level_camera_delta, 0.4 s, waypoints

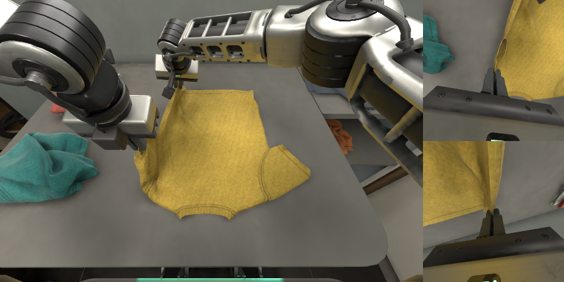R -108 338 489, -17 84 51, -99 -14 -9, 4. L -144 277 205, -4 97 22, 100 4 1, 4. Base. Head 0 53. Camera 1172, 0 80 61, 100 0 0

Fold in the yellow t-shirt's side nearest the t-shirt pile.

R516497500499502506502 L549490501502501501496 B500500500 E500500
